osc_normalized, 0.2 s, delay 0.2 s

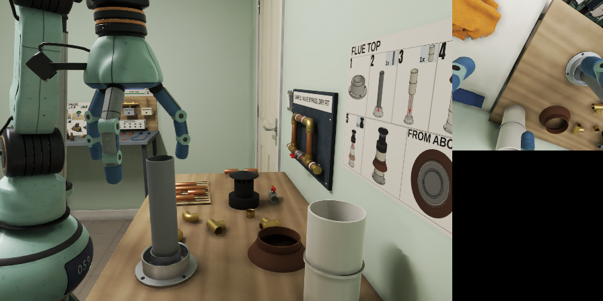R 315 -334 333, 0 1 -100, 0 100 1, 122, tips 0 -69 147, 60 34 147, -60 35 147. Base. Camera 437 -732 429, 1 98 -22, 100 -1 -1

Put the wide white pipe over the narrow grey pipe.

[0.000, 0.000, 0.000, 0.000, 0.000, 0.000, -0.72, 0.000, 0.000, 0.000, 0.000, 0.000, 0.000, 0.000, 0.000, 0.000, -0.003, -0.012, 0.004]
